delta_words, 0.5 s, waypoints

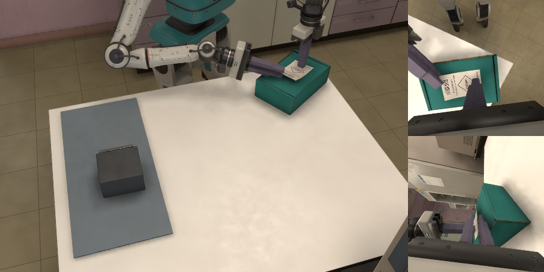R 256 937 1180, 96 17 -21, -17 98 4, 13. L 340 944 1236, 1 100 0, 67 0 75, 0. Base. Camera 1030, 0 73 68, 100 0 0

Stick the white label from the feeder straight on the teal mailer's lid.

R left 17 up 3 near 20 tipaway 0 L down 3 near 1 tipaway 0 B500500500
